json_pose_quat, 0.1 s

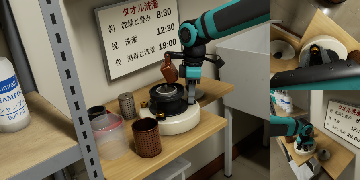R 657 -1 74, 10 9 -99, -66 75 0, 34. Camera 59 667 518, 74 -54 -40, -64 -75 -16
{"arm": {"position": [0.657, -0.001, 0.074], "rotation": [0.065, -0.352, 0.933, 0.024], "gripper": 0.034}}

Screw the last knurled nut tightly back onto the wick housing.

{"arm": {"position": [0.658, 0.000, 0.077]}}
